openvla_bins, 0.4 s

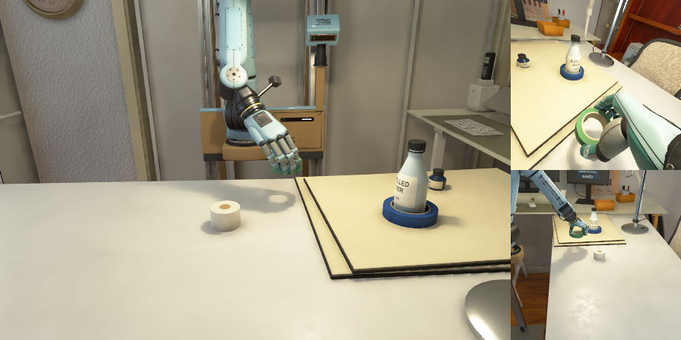R 75 -23 916, 34 83 43, 44 27 -86, 69, tips 15 7 125, 21 91 125, 4 91 125, -12 86 121, -27 88 109. Camera 401, -3 -94 -34

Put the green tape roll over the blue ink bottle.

200 115 125 127 97 116 143 128 129 128 128 128 128 128 128 128 128 128 128 128 128 128
